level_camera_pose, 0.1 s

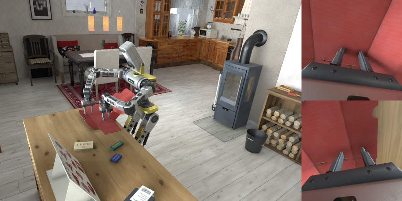R -513 933 1780, 0 100 0, -83 0 -56, 52. L -339 950 1715, 0 100 -1, 83 0 56, 44. Base. Camera 1795, 2 40 92, 100 -6 0
R372733695500600500417500444052 L415738679500600499583500556044 B500500500

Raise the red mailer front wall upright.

R364730690500600500417500444020 L415740679500600500583500556044
